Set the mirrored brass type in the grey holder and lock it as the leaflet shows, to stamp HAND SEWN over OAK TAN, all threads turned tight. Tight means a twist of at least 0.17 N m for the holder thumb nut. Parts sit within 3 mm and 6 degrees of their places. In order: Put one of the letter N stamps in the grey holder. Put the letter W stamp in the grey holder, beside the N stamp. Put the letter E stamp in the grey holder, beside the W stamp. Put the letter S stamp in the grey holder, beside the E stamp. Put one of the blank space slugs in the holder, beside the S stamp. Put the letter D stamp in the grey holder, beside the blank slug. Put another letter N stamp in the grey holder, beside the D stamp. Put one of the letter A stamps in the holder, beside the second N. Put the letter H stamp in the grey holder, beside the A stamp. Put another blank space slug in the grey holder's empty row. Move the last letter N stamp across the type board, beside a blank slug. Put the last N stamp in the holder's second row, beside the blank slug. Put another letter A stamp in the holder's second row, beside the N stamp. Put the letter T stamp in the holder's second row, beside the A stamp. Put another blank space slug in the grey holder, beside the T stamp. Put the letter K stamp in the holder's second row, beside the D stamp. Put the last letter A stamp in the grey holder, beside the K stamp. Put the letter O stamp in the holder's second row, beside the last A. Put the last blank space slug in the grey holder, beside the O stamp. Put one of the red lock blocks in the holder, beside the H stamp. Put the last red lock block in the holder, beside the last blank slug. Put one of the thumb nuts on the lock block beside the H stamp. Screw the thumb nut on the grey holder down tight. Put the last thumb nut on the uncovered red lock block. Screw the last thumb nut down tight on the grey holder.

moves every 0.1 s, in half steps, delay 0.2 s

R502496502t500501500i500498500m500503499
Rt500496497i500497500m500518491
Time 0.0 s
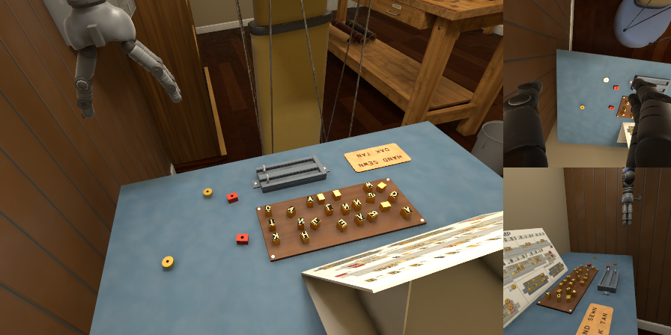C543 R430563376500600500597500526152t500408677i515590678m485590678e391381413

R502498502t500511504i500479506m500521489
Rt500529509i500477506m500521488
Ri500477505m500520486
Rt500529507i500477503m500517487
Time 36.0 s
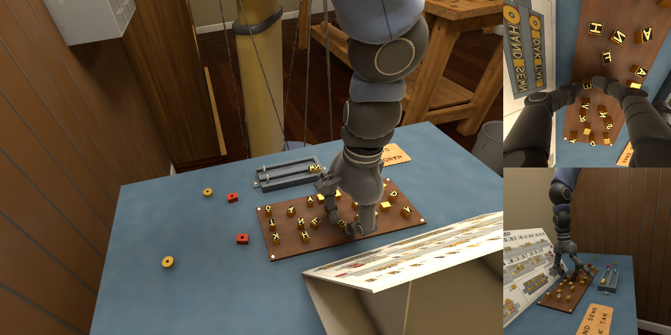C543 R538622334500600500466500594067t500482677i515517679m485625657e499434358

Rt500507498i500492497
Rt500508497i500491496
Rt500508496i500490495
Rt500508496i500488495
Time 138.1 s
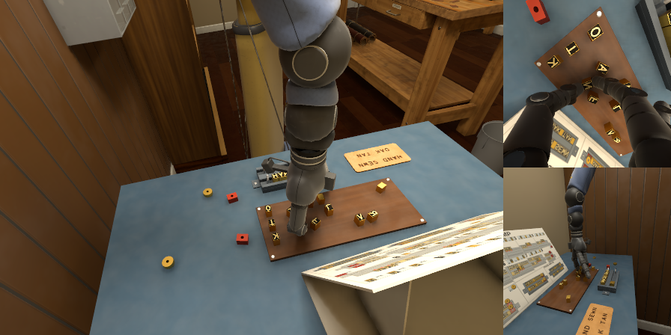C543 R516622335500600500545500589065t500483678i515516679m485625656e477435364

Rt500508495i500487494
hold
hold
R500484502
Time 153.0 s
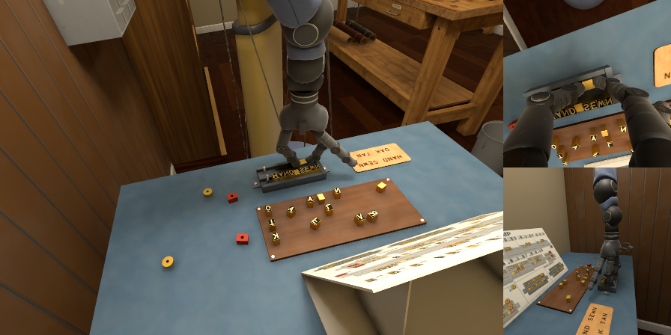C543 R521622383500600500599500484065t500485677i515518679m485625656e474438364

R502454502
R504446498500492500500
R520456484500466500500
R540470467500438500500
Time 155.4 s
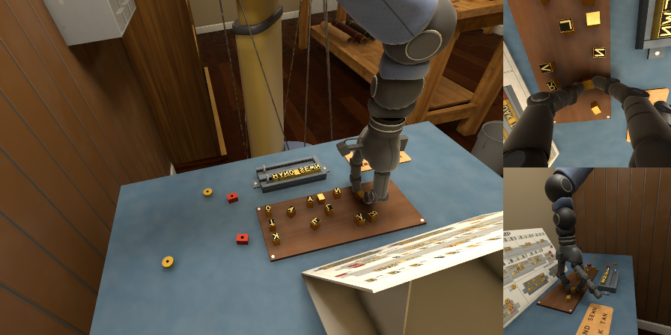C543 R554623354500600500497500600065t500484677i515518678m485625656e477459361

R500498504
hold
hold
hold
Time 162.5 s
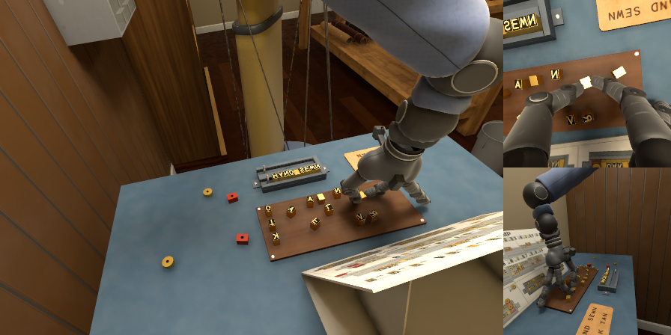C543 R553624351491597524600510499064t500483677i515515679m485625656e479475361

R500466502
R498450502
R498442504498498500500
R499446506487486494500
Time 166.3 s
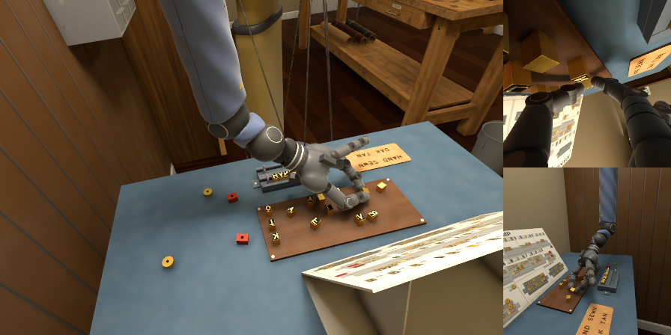C543 R552622355582557496526469592064t500484676i515516678m485625656e472463363

hold
hold
R498498502
hold
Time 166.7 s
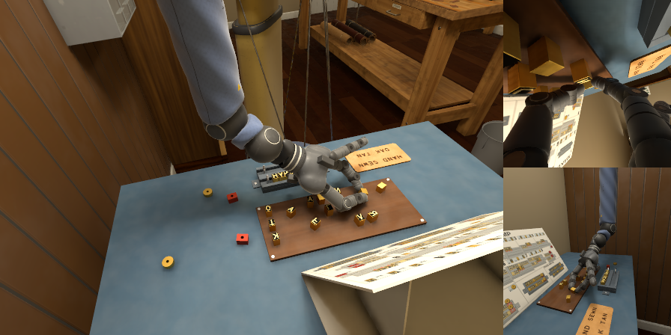C543 R551623355582557496526469592064t500484676i515516678m485625656e472463363

hold
hold
Rt500493500i500507500
Rt500489500i500511500
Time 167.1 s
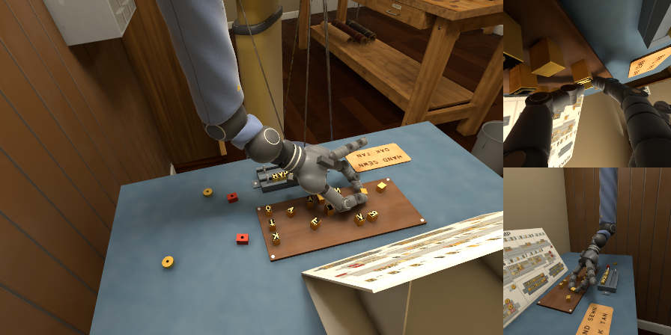C543 R551623355582557496526469592064t500484676i515516678m485625656e472463363

Rt500487500i500511500
Rt500494500i500506500
Rt500502501i500498500
Rt500508501i500495500
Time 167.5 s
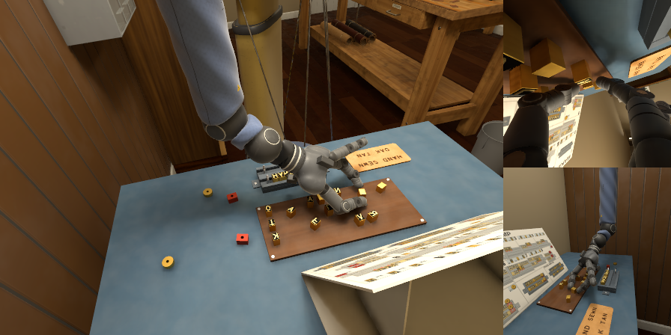C543 R551623355582557496526469592079t500474676i515526678m485625656e472463363

Rt500513501i500495500
Rt500507500
Rt500499500i500498500
Rt500495500
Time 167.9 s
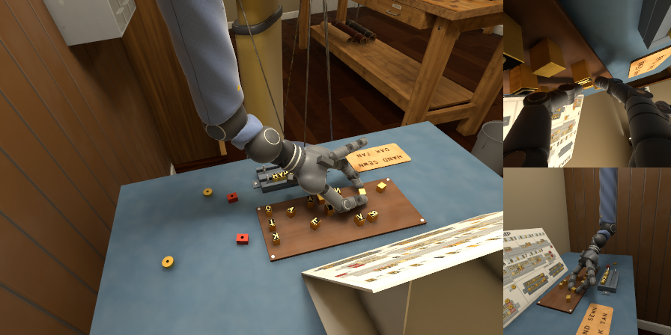C543 R551623355582558496526469592068t500483677i515522678m485625656e472463363

Rt500495500
hold
R500496502
R500486502
R500474504
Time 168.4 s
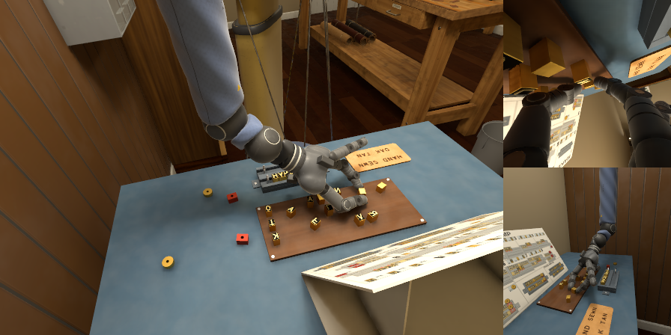C543 R551623355582557496526469592072t500479677i515521678m485625656e472463363

R498468504
R500466502
R500468502
R500470502
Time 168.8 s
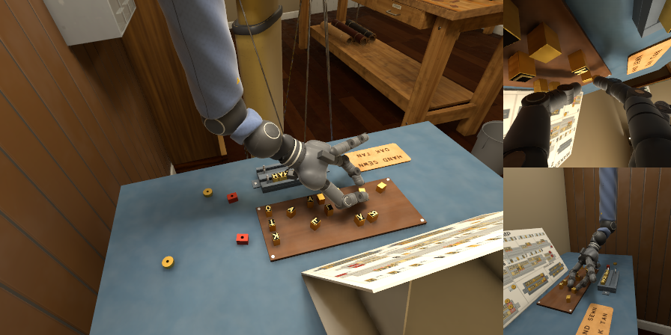C543 R551619355582558496526469592072t500479677i515520678m485625656e473459363

R500480504
hold
R498496502
hold
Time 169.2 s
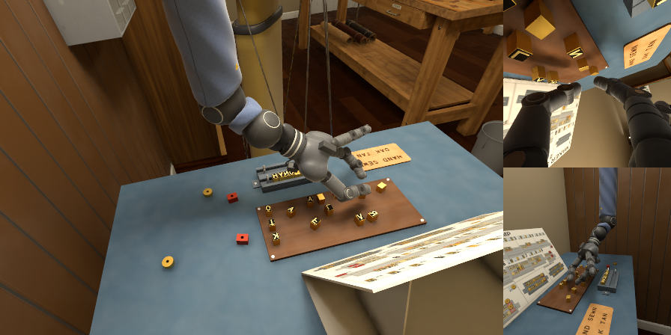C543 R551613355582558496526469592072t500479677i515520678m485625656e473454363

hold
R500488502500500504500
R502480502499500508500
R504478502500500516500
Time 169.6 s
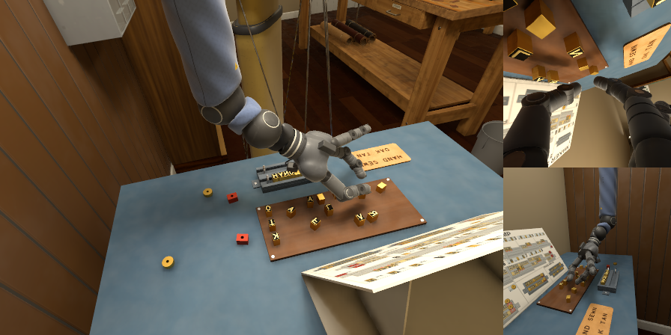C543 R551613355582558496526469592072t500479677i515520678m485625656e473454363

R503486504501500524500
R506488501502498531500
R508490501502498534500
R510492503501500538500
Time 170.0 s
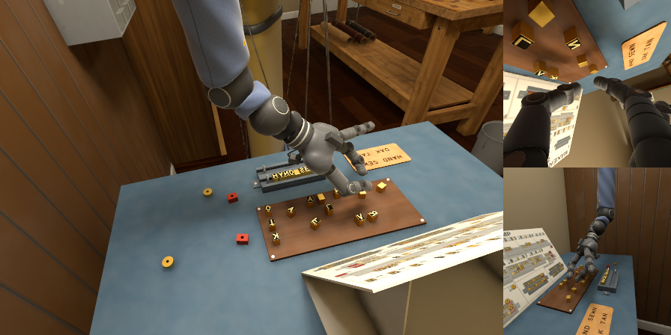C543 R551611355575566496529472592072t500479677i515520678m485625656e475444363

R510492503501500542500
R508492503503498543500
R508492501503498545500
R510494503503500545500
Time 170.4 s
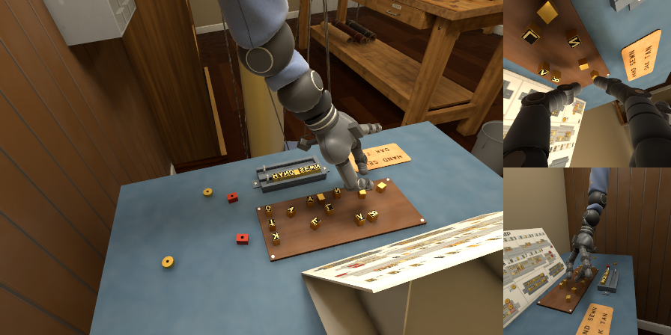C543 R553610355554584497536480591072t500479677i515520678m485625656e478431364

R510496501501500544500
R510496501501500540500
R510496501502500536500
R506496501502500532500
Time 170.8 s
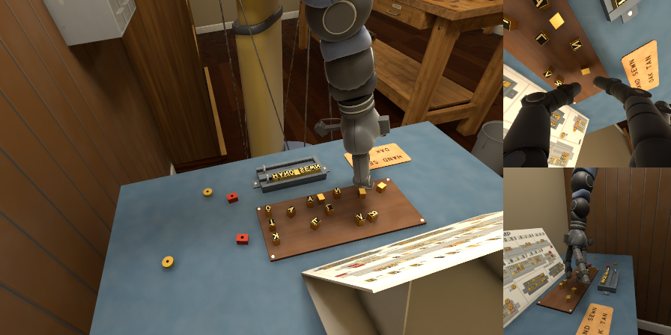C543 R554610355526597498540491591072t500479677i515520678m485625656e481429364

R504498502501500526500
R504500502500500516500
R502504504501500510500
hold
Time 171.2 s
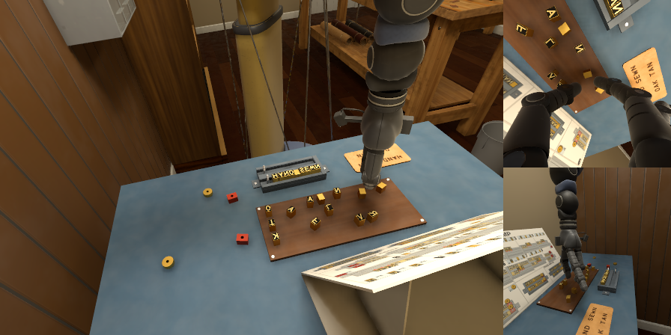C543 R555610355504600500541499591072t500479677i515520678m485625656e481440362

hold
R502498502
hold
hold
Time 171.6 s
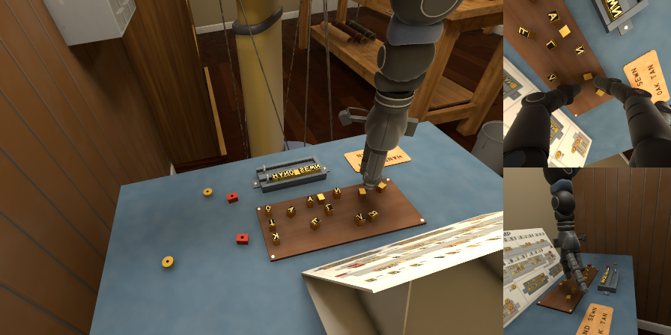C543 R555611355500600500541500591072t500479677i515520678m485625656e480445361

hold
R498502504498504500500
R496508503498508500500
R496518503500506500500
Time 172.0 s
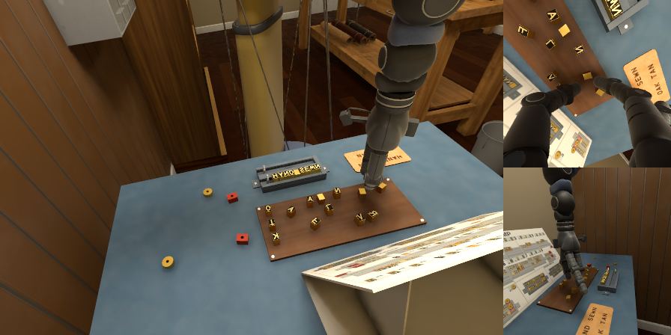C543 R555611355500600500542500591072t500479677i515520678m485625656e480445361

R498522502
R500518502
R500510502
hold
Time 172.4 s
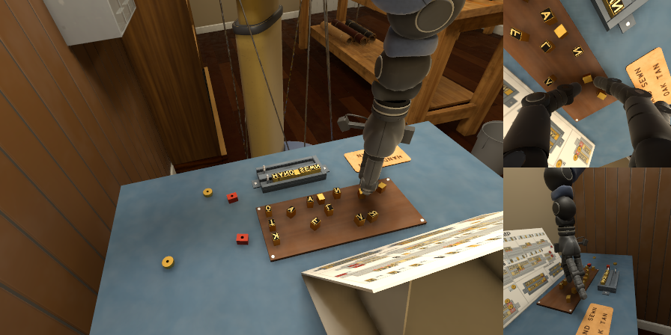C543 R555615355500600500545500589072t500479677i515520678m485625656e480449361

R498498504
R498498504
hold
R500498502
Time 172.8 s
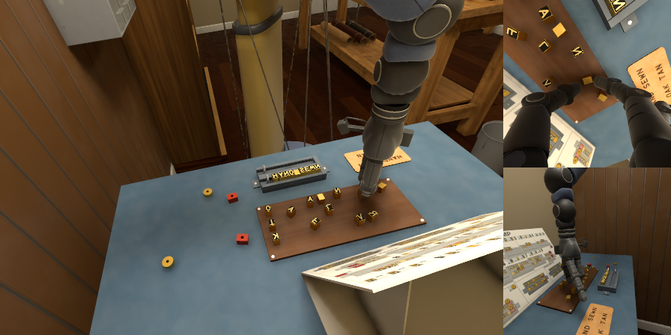C543 R555616355500600500545500589072t500479677i515520678m485625656e479451361

hold
hold
R500502502
R500510504
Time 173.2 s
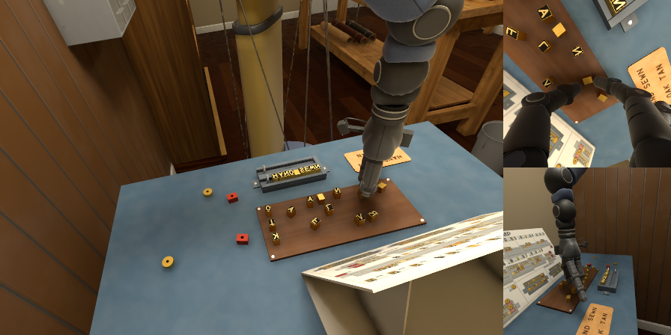C543 R555617355500600500545500589072t500479677i515520678m485625656e479452361

R500516504
R498518504
R498514502
R500508502
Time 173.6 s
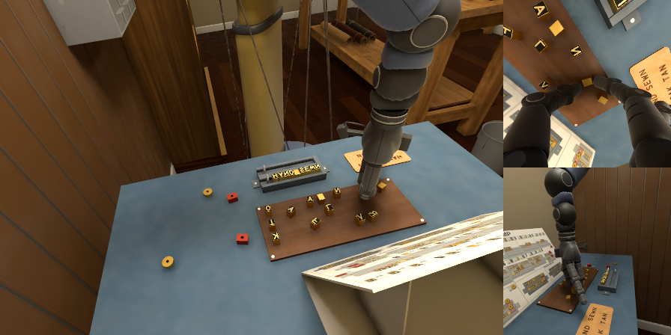C543 R555620355500600500545500589072t500479677i515520678m485625656e479455361

R500504502
hold
R500498502
hold
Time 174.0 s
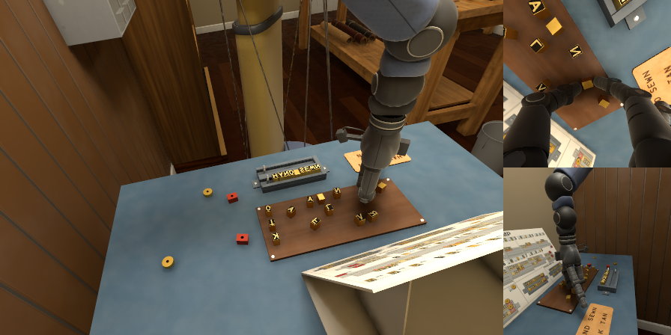C543 R555622355500600500545500590072t500479677i515520678m485625656e478458361

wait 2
Rt500505500i500494500
hold
Rt500505500
Rt500503500i500497500
Rt500505499i500495499
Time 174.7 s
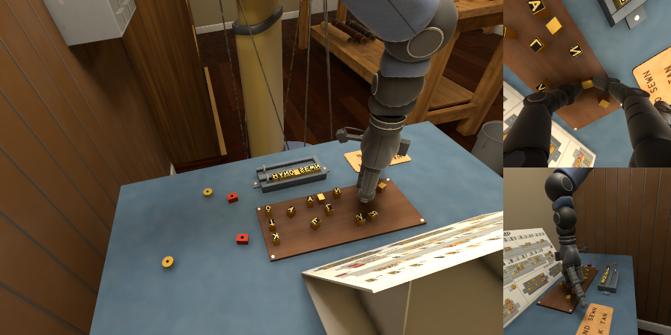C543 R555622355500600500545500589067t500482677i515517678m485625656e478458361

Rt500506499i500493499
Rt500507498i500491498
Rt500507497i500489497
Rt500507497i500488496
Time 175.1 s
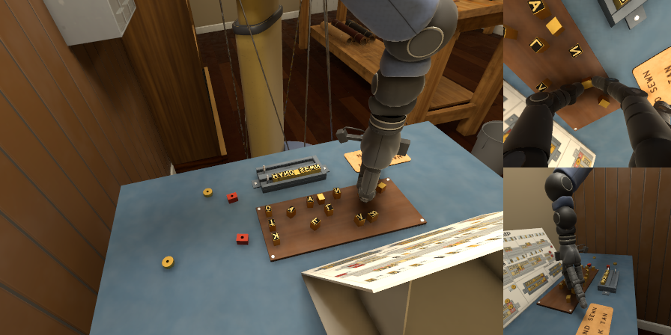C543 R555622355500600500545500589065t500483677i515517679m485625656e478458361

Rt500508496i500487494
hold
hold
R498484502
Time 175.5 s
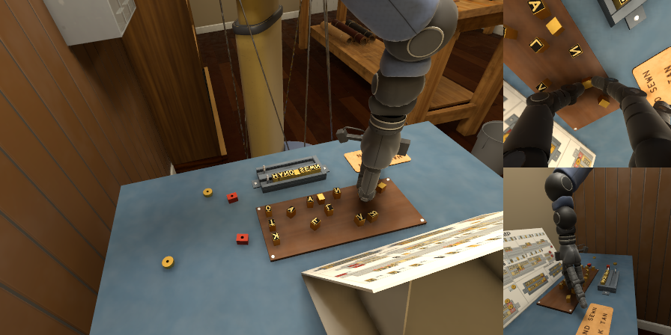C543 R555622355500600500545500589064t500484677i515516679m485625656e478458361

R498468504
R498452504
R495444509
R479448526500496500500e516420502
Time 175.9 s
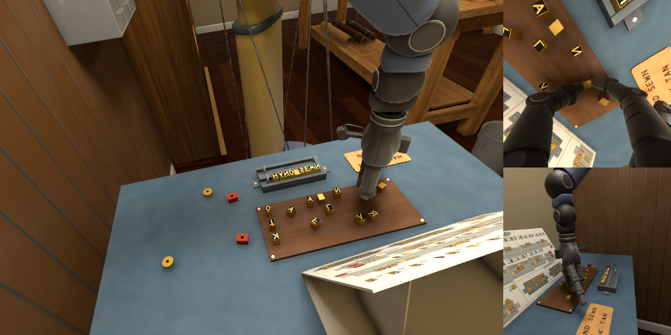C543 R555619355500600500545500589064t500484676i515516678m485625656e479455361

R458460545500492500500
R442478560502488500500
R433490569502486498500
R431496572500486498500
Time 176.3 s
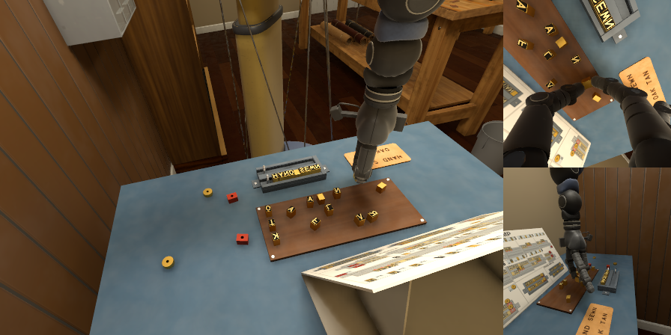C543 R550609360499600499542501591064t500484676i515516678m485625656e482438361

R431496572500486500500
R436498567502488500500
R443504558502490500500
R456512545500492500500
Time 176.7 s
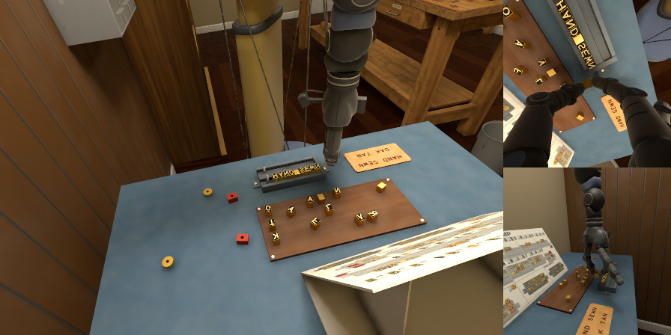C543 R536609375500600499532501595064t500484676i515516678m485625656e484426363

R472520533500494500500
R486520518
R495514505
R498506502
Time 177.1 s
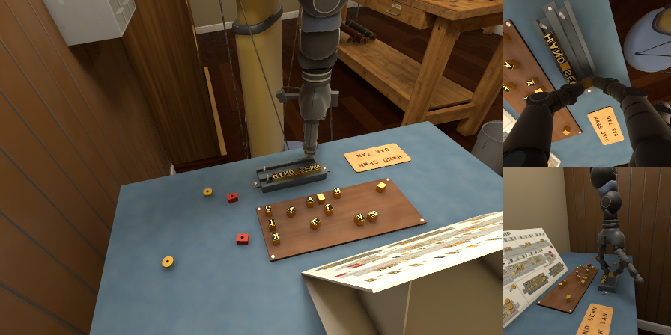C543 R526611385500600500526500597064t500484676i515516678m485625656e484426363

hold
hold
hold
hold
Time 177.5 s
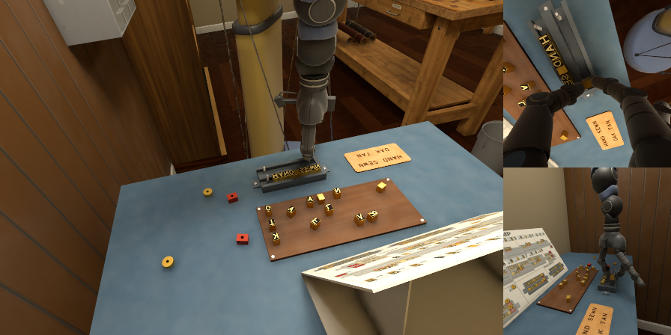C543 R526614385500600500526500597064t500484676i515516678m485625656e484428363

R511508505500498500500
R521516507500496500500
R519518506
R509512505
R505508505
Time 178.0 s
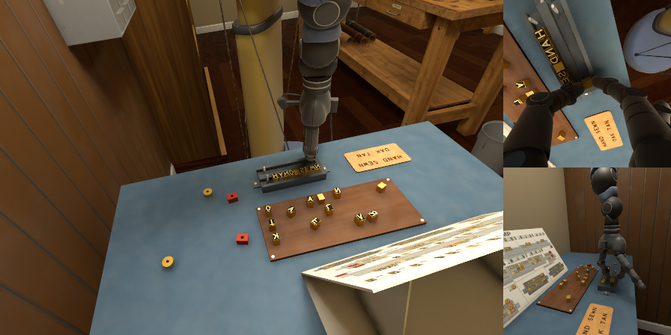C543 R528616386500600500524500597064t500484676i515516678m485625656e483432362

hold
R500502502
R500504502
hold
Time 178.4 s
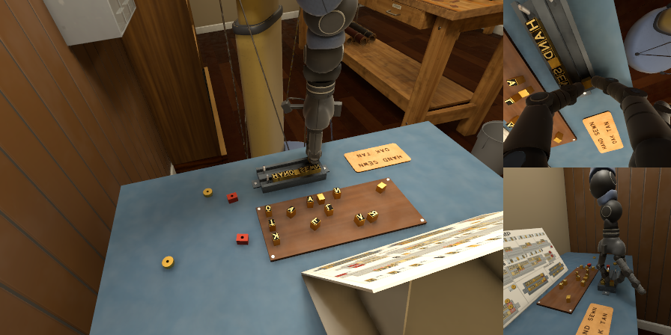C543 R530619386500600500524500597064t500484676i515516678m485625656e482436362

R500500502
Rt500500501i500498499
Rt500499501i500496499
Ri500494498
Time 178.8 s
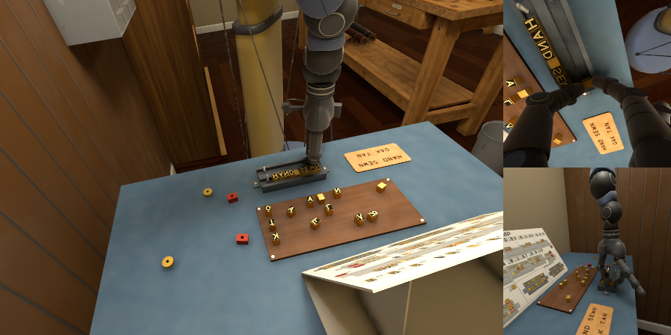C543 R530619386500600500524500597064t500484676i515516678m485625656e482437362

Rt500499501i500491497
R498500502t500491501i500496498
Rt500486500i500498498
Rt500485499i500501498
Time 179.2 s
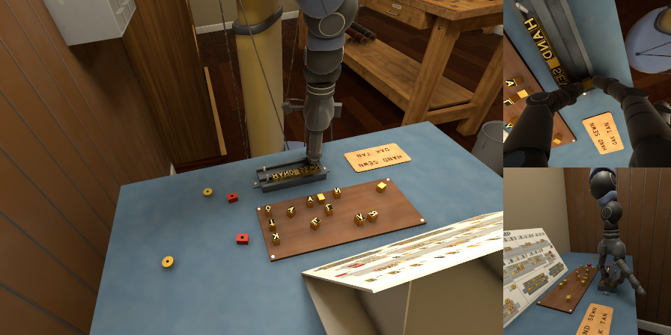C543 R530619386500600500524500597065t500484677i515517679m485625656e482437362

Rt500483500i500504500
Rt500482502i500507501
Rt500483505i500504502
Rt500486507i500501501
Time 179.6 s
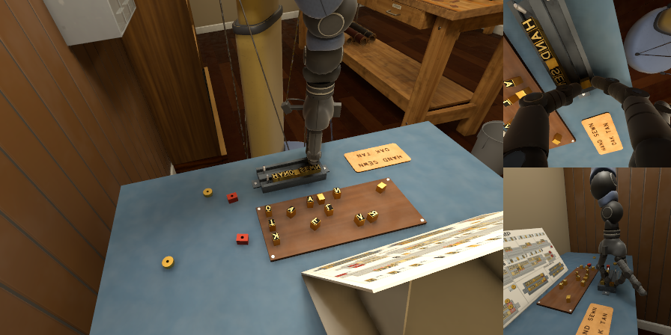C543 R530619387500600500524500597070t500478674i515517677m485625656e481438362

Rt500494507
Rt500498506i500498500
Rt500498505
hold
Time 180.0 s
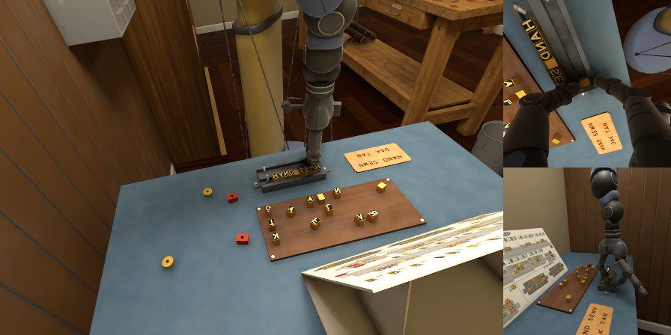C543 R530619387500600500524500597073t500478676i515521679m485625656e482437362

Rt500493501
Rt500489499
Rt500490496
R500498500t500490496
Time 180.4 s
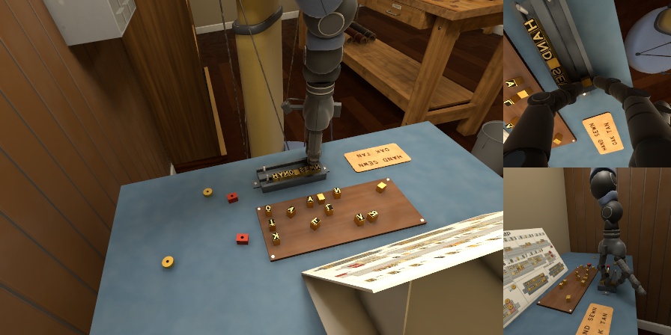C543 R530619386499600500524500597068t500482679i515519679m485625656e482437362

R500492500t500488497
R500484500t500488500
R500474500t500490505
R500466496t500496507
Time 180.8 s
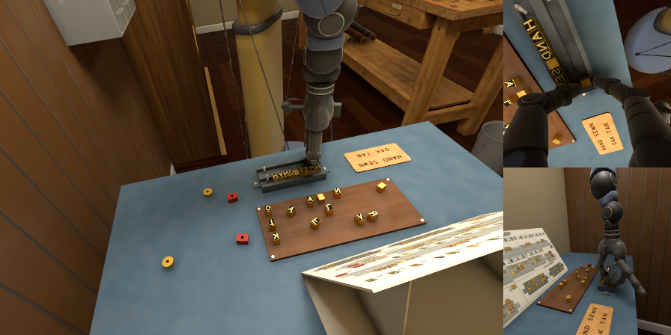C543 R530619387500600500524500597072t500478672i515519679m485625656e482437362

R505462489t500499505
R511466473i500501500
R518478450500502500500
R524490432
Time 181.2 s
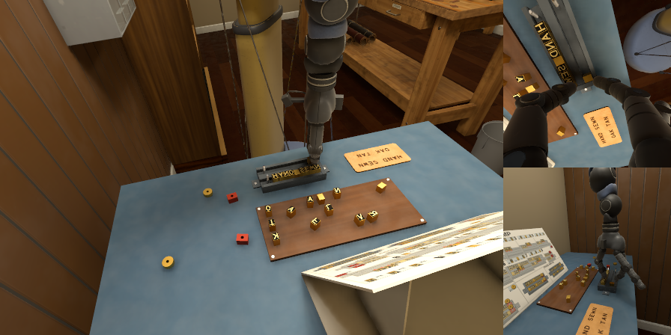C543 R530613385500600500524500597080t500470678i515519679m485625656e483430362

R528494421500502500500
R527498423500504500500i500500499e502512496
R529502427
R521508444
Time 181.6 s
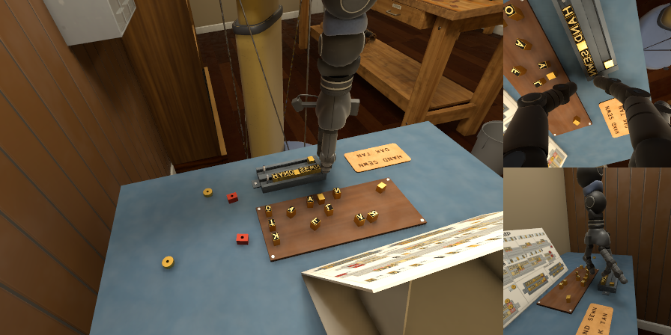C543 R535610371500600500525500597080t500470678i515520679m485625656e483427363

R515518461498502500500
R507522479
R501518494
R500510500
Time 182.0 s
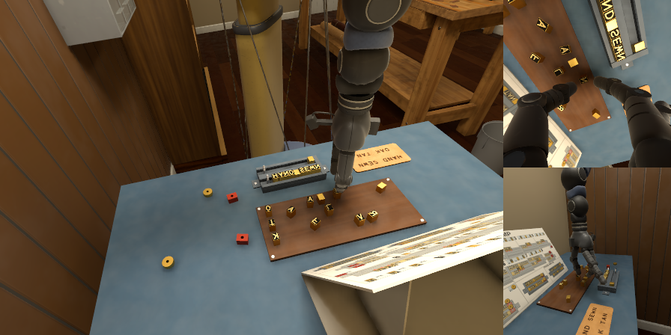C543 R540613358500600501527500596080t500470678i515520678m485625656e483433362

hold
hold
hold
R500498504
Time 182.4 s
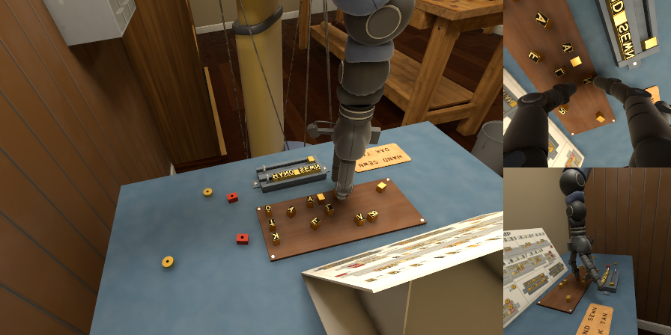C543 R540616356500600500528500596080t500470678i515520678m485625656e482437361

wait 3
Rt500504500
Rt500506499
Rt500506499
Rt500505499
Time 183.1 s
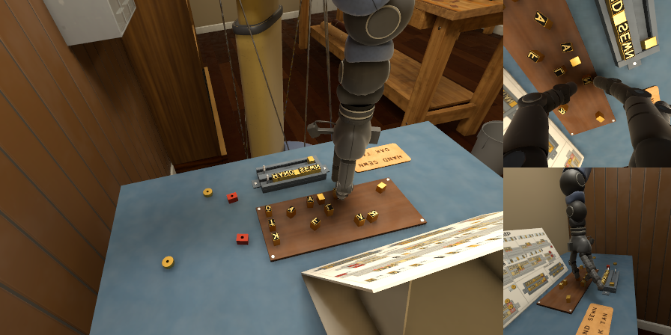C543 R540616356500600500528500596078t500472678i515520678m485625656e482437361

hold
hold
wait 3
R498504502
R498510502
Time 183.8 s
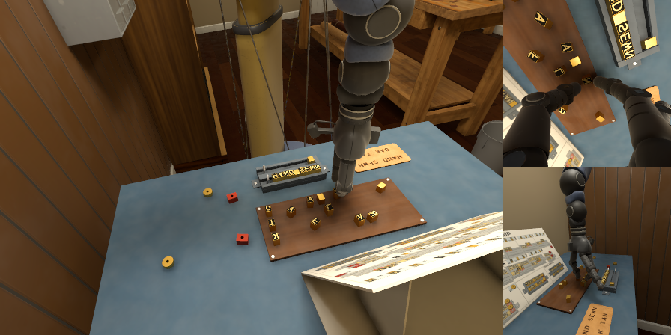C543 R540616356500600500528500596072t500478677i515520678m485625656e482437361

R498516502
R498516502
R500514502
R500510504
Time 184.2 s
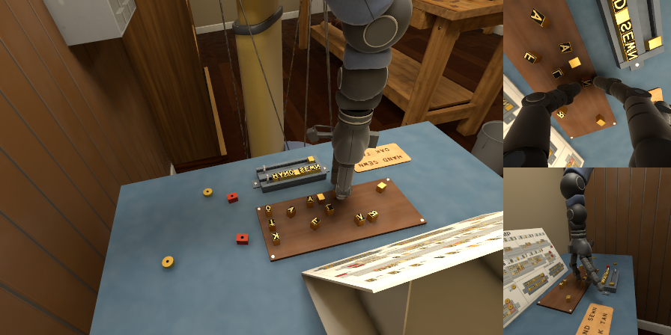C543 R540619356500600500528500596072t500478677i515520678m485625656e482440361

R500504504
R500500502
hold
hold
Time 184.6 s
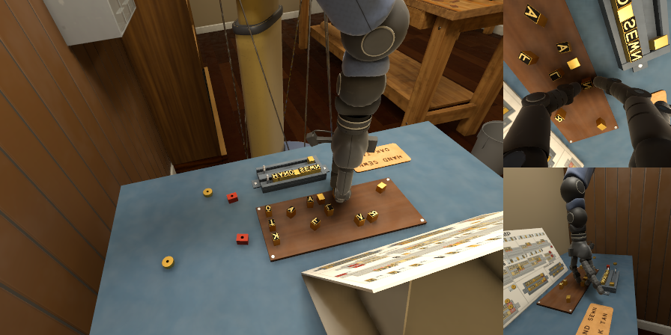C543 R540622357500600500528500596072t500478677i515520678m485625656e481443361

hold
Rt500506499i500495500
hold
Ri500495500
Rt500503500i500496500
Rt500504500i500494500
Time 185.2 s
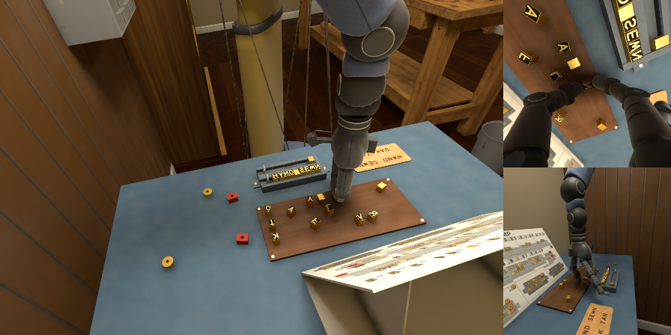C543 R540622356500600500528500596067t500482677i515517678m485625656e481443361

Rt500505500i500492499
Rt500506499i500490498
Rt500507498i500489496
Rt500508497i500488495
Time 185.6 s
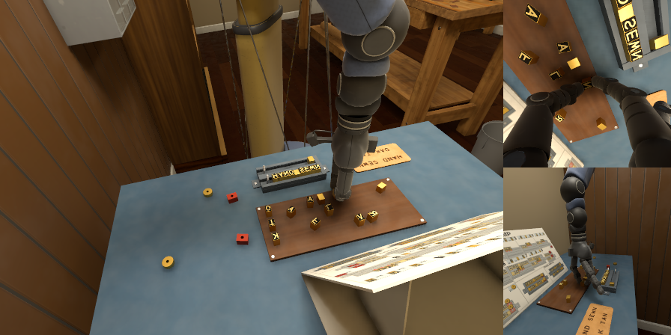C543 R540622356500600500528500596065t500483678i515516679m485625656e481443361

Rt500508496i500488494
hold
hold
R498482502
